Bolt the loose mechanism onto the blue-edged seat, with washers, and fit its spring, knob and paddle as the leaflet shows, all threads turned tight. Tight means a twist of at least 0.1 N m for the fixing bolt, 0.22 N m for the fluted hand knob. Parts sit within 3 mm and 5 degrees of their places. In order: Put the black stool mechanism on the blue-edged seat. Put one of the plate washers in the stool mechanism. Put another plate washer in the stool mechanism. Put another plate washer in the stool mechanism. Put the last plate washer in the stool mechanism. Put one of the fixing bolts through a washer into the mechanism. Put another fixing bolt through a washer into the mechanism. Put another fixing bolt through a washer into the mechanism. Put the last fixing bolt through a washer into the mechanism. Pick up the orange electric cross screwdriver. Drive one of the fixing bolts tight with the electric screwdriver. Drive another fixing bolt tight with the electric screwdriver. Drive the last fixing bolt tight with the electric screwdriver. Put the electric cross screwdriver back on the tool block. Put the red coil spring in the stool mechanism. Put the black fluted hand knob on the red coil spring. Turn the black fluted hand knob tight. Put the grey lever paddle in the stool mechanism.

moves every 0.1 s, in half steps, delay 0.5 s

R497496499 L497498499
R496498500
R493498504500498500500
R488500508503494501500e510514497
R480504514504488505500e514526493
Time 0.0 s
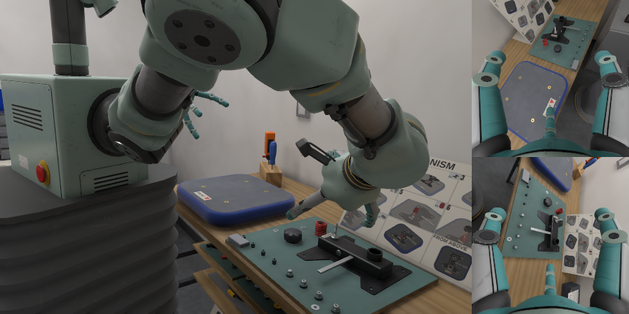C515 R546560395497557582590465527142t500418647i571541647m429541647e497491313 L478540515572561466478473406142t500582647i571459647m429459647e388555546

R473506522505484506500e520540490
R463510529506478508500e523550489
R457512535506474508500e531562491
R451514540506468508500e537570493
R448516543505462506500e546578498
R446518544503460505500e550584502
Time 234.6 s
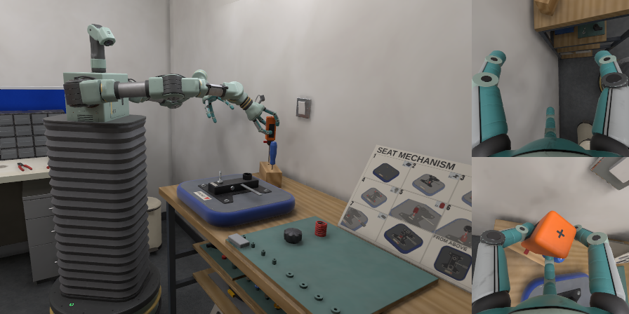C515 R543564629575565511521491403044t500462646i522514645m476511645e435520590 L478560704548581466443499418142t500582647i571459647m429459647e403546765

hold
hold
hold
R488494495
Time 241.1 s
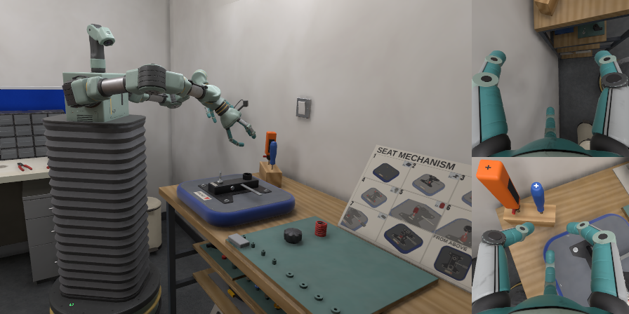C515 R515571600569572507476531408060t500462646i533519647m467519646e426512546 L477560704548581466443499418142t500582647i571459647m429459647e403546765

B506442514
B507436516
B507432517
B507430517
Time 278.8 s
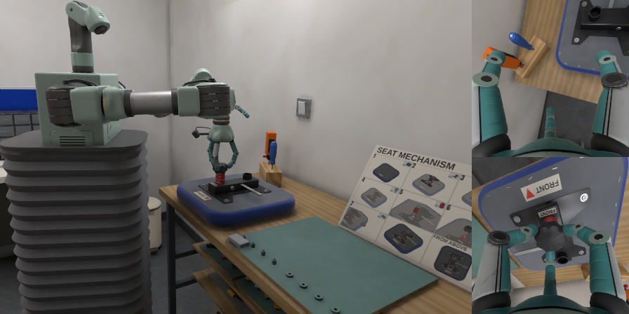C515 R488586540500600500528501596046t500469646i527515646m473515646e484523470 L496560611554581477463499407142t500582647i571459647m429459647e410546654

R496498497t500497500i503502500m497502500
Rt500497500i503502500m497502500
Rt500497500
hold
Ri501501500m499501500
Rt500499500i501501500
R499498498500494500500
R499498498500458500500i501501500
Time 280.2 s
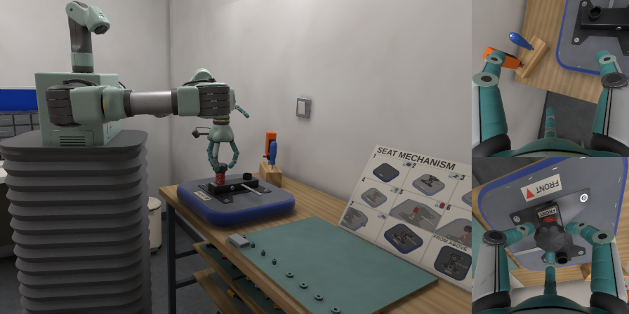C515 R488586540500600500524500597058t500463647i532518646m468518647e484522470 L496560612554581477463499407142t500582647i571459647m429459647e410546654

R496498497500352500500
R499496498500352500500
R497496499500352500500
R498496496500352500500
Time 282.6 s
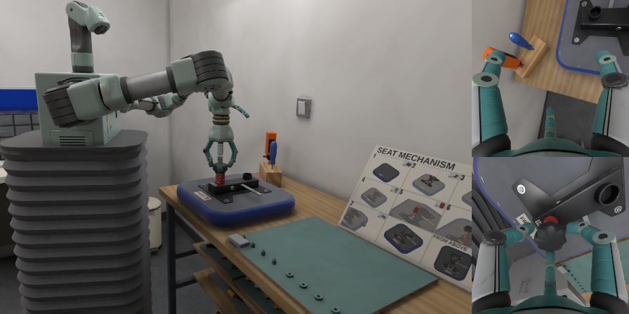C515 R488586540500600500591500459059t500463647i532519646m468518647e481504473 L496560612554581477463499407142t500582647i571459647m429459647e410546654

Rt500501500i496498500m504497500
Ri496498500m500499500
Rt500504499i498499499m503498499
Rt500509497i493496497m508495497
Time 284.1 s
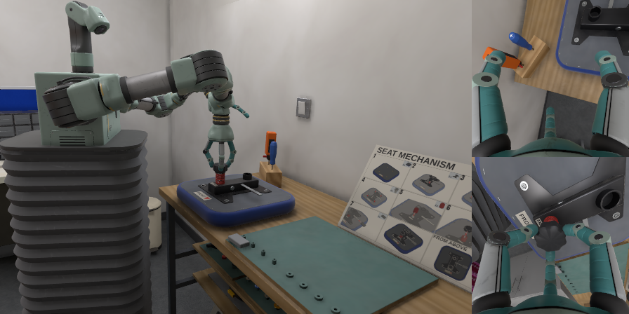C515 R488586540500600500589500455046t500469646i527515646m473516646e481504473 L496560611554581477463499407142t500582647i571459647m429459647e410546654

R498498496500650500500
R498498496500650500500
R498498496500650500500
R498498496500650500500
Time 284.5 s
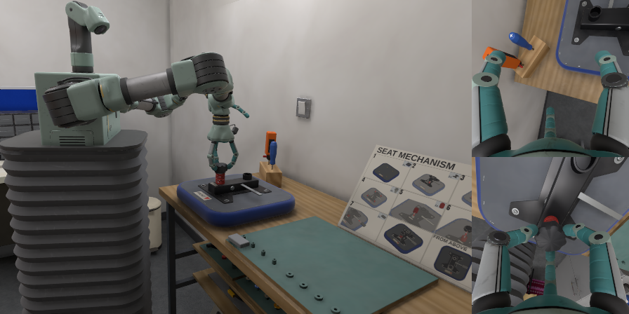C515 R488586540500600500535500406046t500469646i527516646m473516646e481506472 L496560612554581477463499407142t500582647i571459647m429459647e410546654

R498498496500650500500
R498498496500650500500
R496498497500648500500e505530497
R496498497500648500500
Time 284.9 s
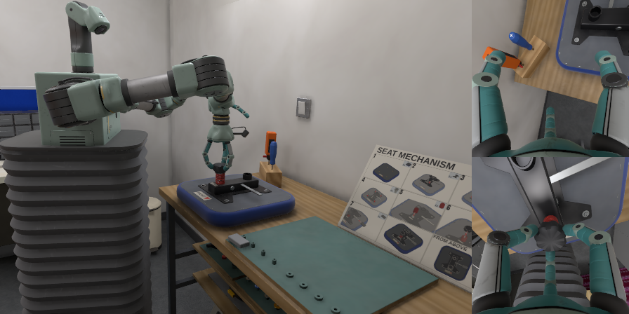C515 R488586540500600500459500409046t500469646i527515646m473516646e482508472 L496560612554581477463499407142t500582647i571459647m429459647e410546654

R496498497500648500500
R496498497500650500500
R496498497500650500500
R496498497500650500500
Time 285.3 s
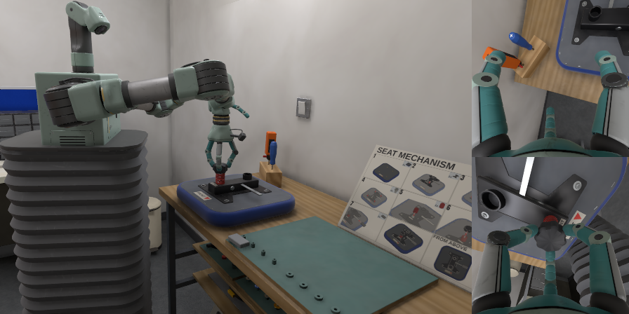C515 R488586540500600500407500464046t500469646i527515646m473516646e482511471 L496560612554581477463499407142t500582647i571459647m429459647e410546654

R496498497500650500500
R496498497500650500500
R496498497500650500500
R496498497500642500500
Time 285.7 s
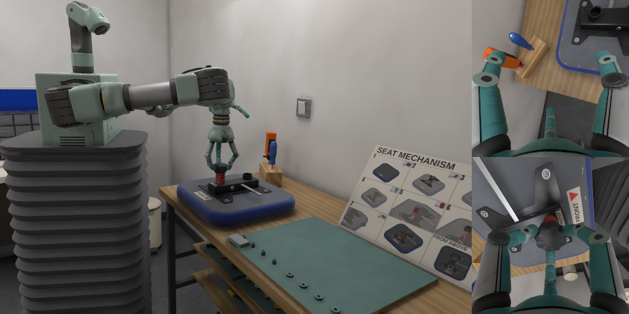C515 R488586540500600500409500540046t500469646i527515646m473516646e483515470 L496560611554581477463499407142t500582647i571459647m429459647e410546654

R497498499500606500500
hold
hold
hold
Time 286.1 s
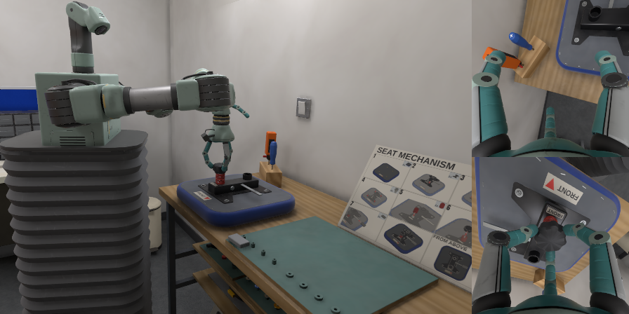C515 R488586540500600500464500593046t500469646i527515646m473516646e484519470 L496560611554581477463499407142t500582647i571459647m429459647e410546654

hold
hold
Rt500509498i490494497m510494497
Rt500503499i497498499m504498499
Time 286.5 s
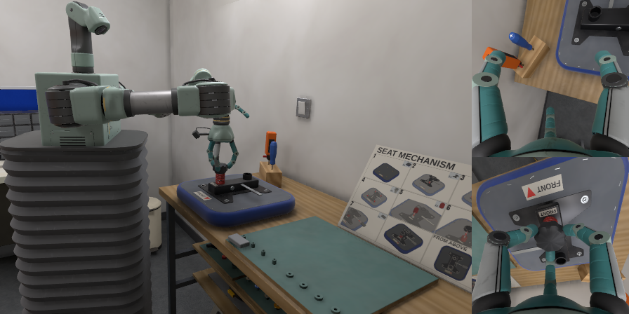C515 R488586540500600500525500597046t500469646i527515646m473516646e484522470 L496560611554581477463499407142t500582647i571459647m429459647e410546654

Rt500499500i501500500m499500500
Rt500498500i502501500m498501500
Rt500497500i503502500m497502500
Rt500497500i503502500m497502500
Rt500497500
Ri502501500
Rm499501500
Ri501501500
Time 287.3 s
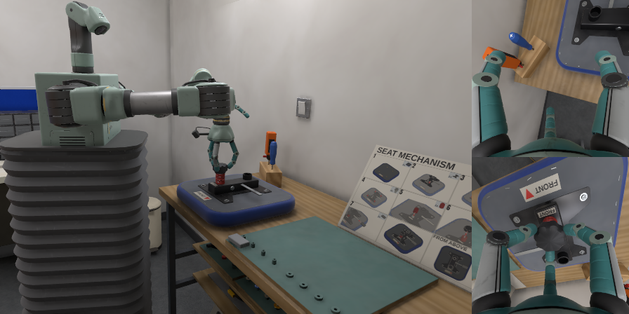C515 R488586540500600500529500596050t500467647i528516646m471516646e484523470 L496560612554581477463499407142t500582647i571459647m429459647e410546654

R498496496500494500500i501501500m499501500
R498496496500458500500
R498496496500416500500
R498498496500380500500
R498498496500360500500
R496498497500354500500
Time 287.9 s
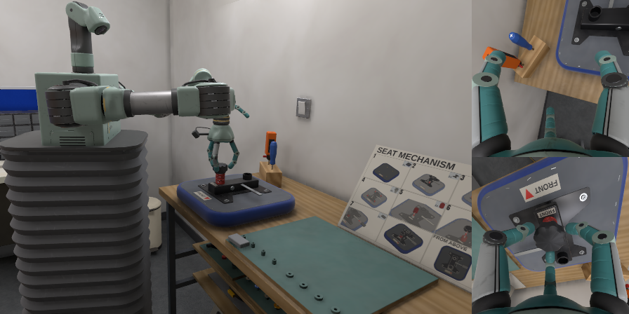C515 R488586540500600500529500596057t500463647i531518646m468518647e484523470 L496560612554581477463499407142t500582647i571459647m429459647e410546654

R497496499502352499500
R497496499500352500500
R496496497500352500500
R498498496500352500500
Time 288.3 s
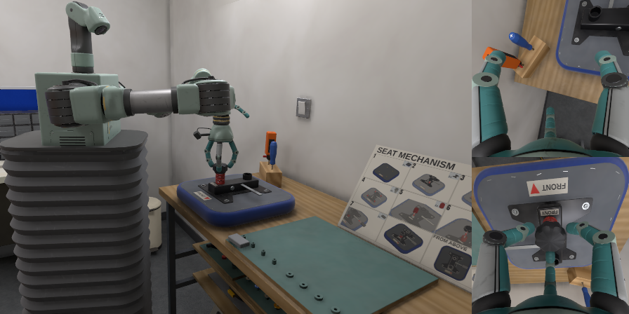C515 R488586540500600500497500600058t500463647i532519646m468519647e484521470 L496560612554581477463499407142t500582647i571459647m429459647e410546654

R498498496500352500500
R498498496500352500500
R499496498500350500500
R497498499500350500500
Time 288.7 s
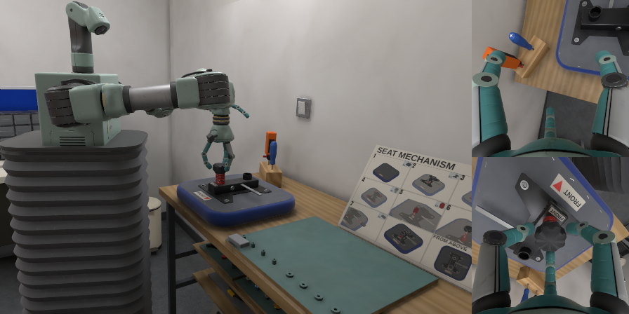C515 R488586540500600500428500570058t500463647i532519646m468519647e483516470 L496560612554581477463499407142t500582647i571459647m429459647e410546654

R499496498500352500500
R498498496500352500500
R498498496500352500500
R498498496501352502500
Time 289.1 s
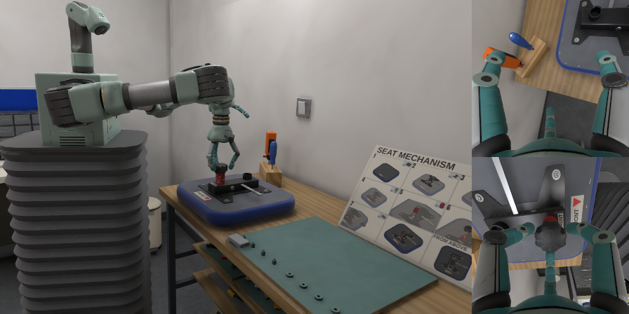C515 R488586540500600500400500499058t500463647i532519646m468519647e483512471 L496560612554581477463499407142t500582647i571459647m429459647e410546654

R496496497501352502500
R496496497501352502500
R496498497502350499500
R498498496502350499500
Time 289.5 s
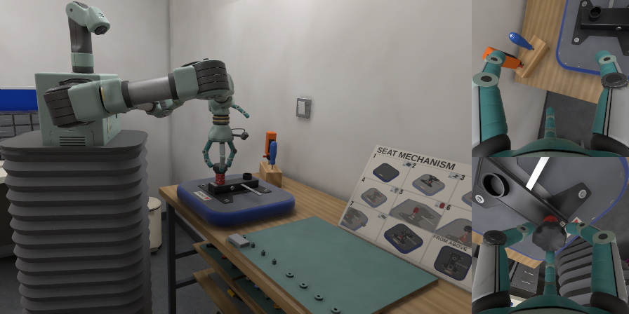C515 R488586540500600500430500429058t500463647i532519646m468519647e482509472 L496560612554581477463499407142t500582647i571459647m429459647e410546654

R499498498502350499500
R499496498500352500500
R497498499500360500500
R497498499500396500500
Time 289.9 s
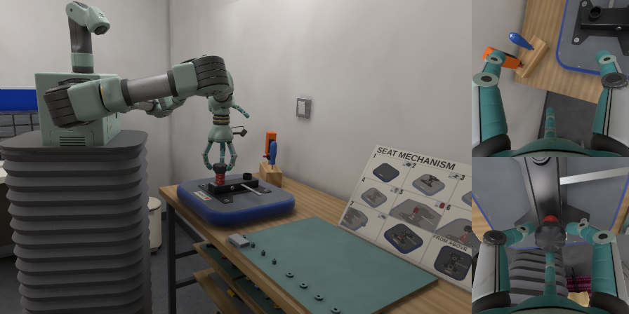C515 R488586540500600500500500400058t500463647i532519646m468519647e482507472 L496560612554581477463499407142t500582647i571459647m429459647e410546654

R498498496500438500500
R498496496500472500500
Rt500505500i497498500m504498500
Ri496498500
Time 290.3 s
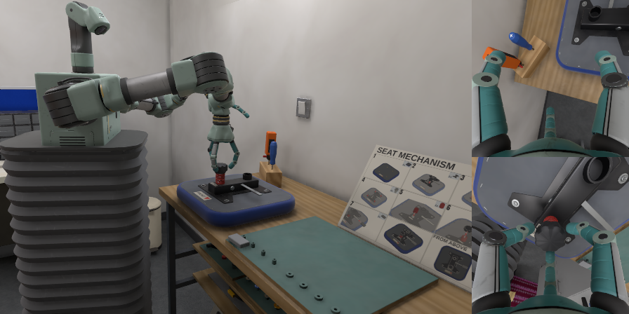C515 R488586540500600500571500429058t500463647i532519646m468519647e481505473 L496560612554581477463499407142t500582647i571459647m429459647e410546654

Rt500505500m504498500
Ri496498500m504498500
Rt500500499i496498500m504498500
Rm500499500
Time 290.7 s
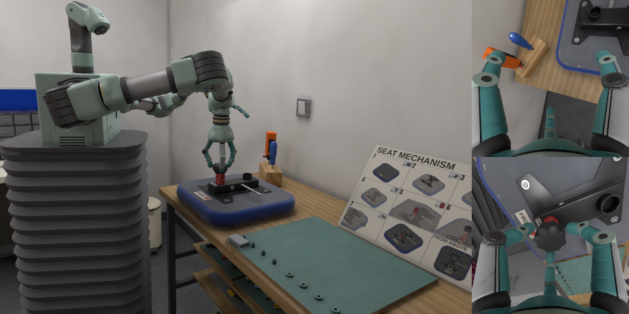C515 R488586540500600500594500467058t500463647i532519646m468519647e481504473 L496560612554581477463499407142t500582647i571459647m429459647e410546654

Rt500504499i498499499m503498499
Rt500509498i493496498m508495497
Rt500513497i488493496m514493495
Rt500513496i487492495m515492494
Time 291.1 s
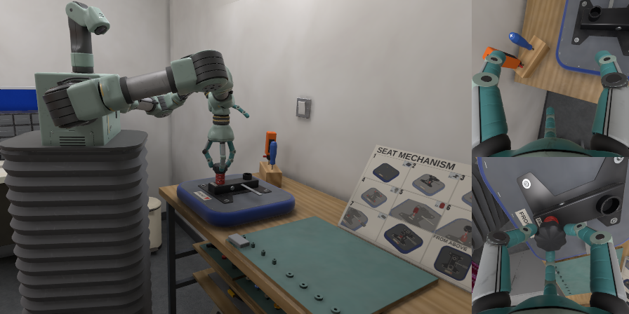C515 R488586540500600500595500468049t500467647i528516646m472516647e481504473 L496560612554581477463499407142t500582647i571459647m429459647e410546654

R499498498500508500500m514492495
R499498498500544500500
R499498498500586500500
R499498498500620500500
R499498498500638500500
R498498496499646498500
R498498496499648498500
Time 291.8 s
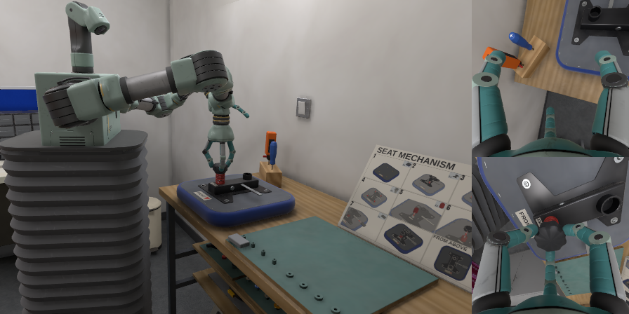C515 R488586540499600500594501467046t500469646i527515646m473515646e481504473 L496560612554581477463499407142t500582647i571459647m429459647e410546654

R498498496499648498500
R498498496500648500500
R498498496500648500500
R498498496500650500500
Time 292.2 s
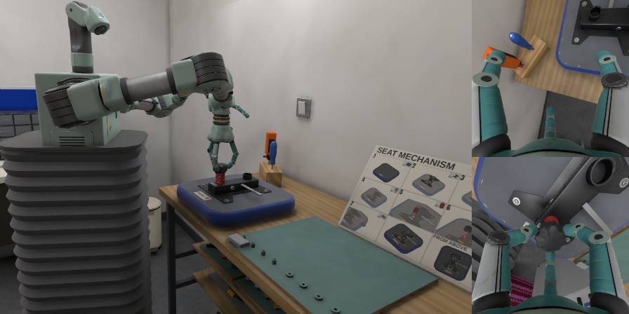C515 R488586540499600500560501420046t500469646i527515646m473515646e481505473 L496560612554581477463499407142t500582647i571459647m429459647e410546654

R498498496500650500500
R498498496500650500500
R498498496500648500500
R498498496500648500500
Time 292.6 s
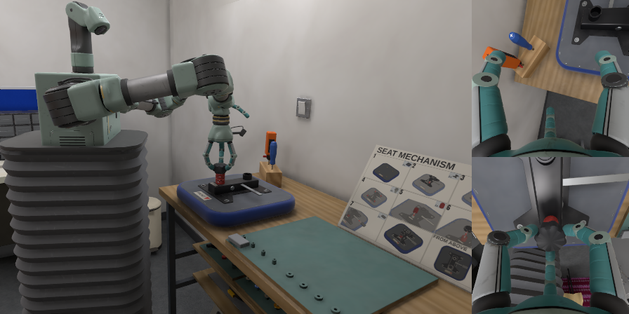C515 R488586540500600500487500401046t500469646i527515646m473515646e481507472 L496560612554581477463499407142t500582647i571459647m429459647e410546654

R496498497500648500500
R496498497500650500500
R496498497500650500500
R496498497500650500500
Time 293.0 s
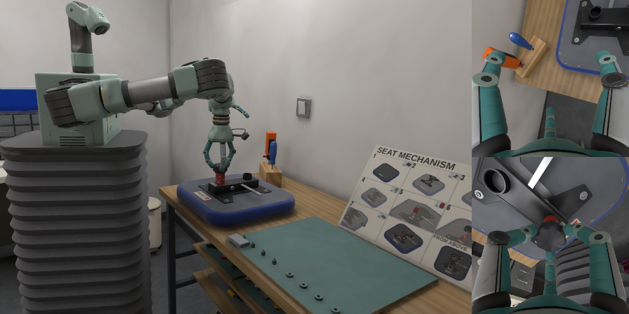C515 R488586540500600500420500439046t500469646i527515646m473515646e482509472 L496560612554581477463499407142t500582647i571459647m429459647e410546654

R496498497500648500500
R496498497500648500500
R496498497500648500500e504534500
R496498497500648500500
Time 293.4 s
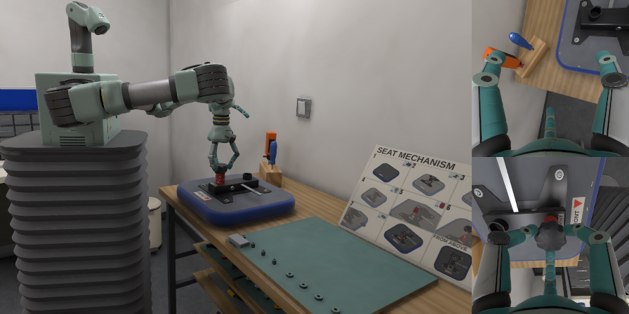C515 R488586540500600500401500513046t500469646i527515646m473516646e483512471 L496560612554581477463499407142t500582647i571459647m429459647e410546654

R496498497500648500500
R497498499500642500500
R497498499500606500500
R497498499500564500500
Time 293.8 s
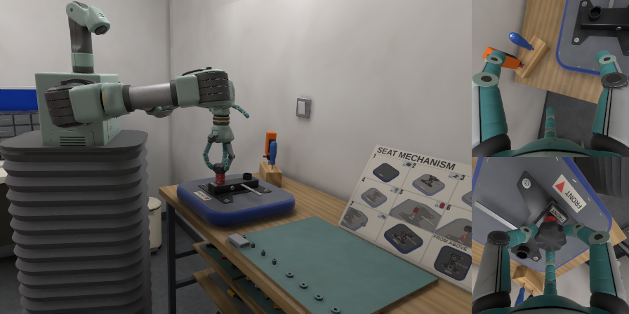C515 R488586540500600500439500579046t500469646i527515646m473515646e483515470 L496560612554581477463499407142t500582647i571459647m429459647e410546654

hold
hold
hold
hold
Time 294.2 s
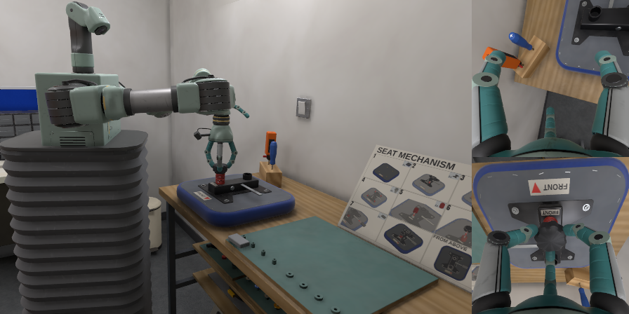C515 R488586540500600499510501599046t500469646i527515646m473515646e484520470 L496560611554581477463499407142t500582647i571459647m429459647e410546654

Rt500508498i490494497m510495497
Rt500503499i496498499m504498499
Rt500499500i501500500m499500500
Rt500498500i502501500m498501500
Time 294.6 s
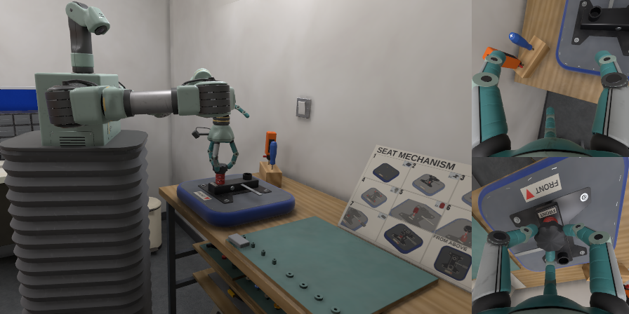C515 R488586540500600499529501596046t500469646i527515646m473515646e484522470 L496560611554581477463499407142t500582647i571459647m429459647e410546654

Rt500497500i503502500m497502500
Rt500497500i503502500m497502500
Rt500497500i503502500
Rm498501500
R498496496502492499500m499501500
R498496496502456499500i501501500
R498496496500414500500
R498498496500380500500
